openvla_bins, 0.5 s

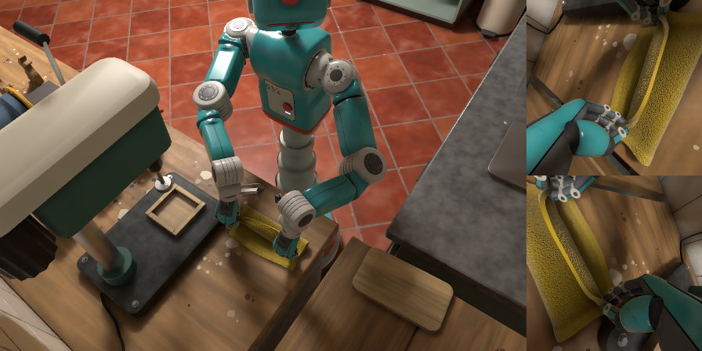R -65 103 985, 18 25 95, -29 94 -19, 0, tips 11 29 80, 15 38 82, 3 40 82, -8 34 81, -18 35 72. L 63 162 934, 39 28 88, 67 -74 -6, 0, tips 13 -28 80, 16 -39 83, 2 -37 82, -8 -33 80, -19 -34 72. Camera 900, -7 -57 -82

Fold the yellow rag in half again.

127 130 129 130 128 127 60 126 108 135 128 140 132 128 135 131 128 135 128 128 134 128 127 131 129 129 128 128 60 126 148 136 129 116 132 128 120 130 128 120 128 128 120 128
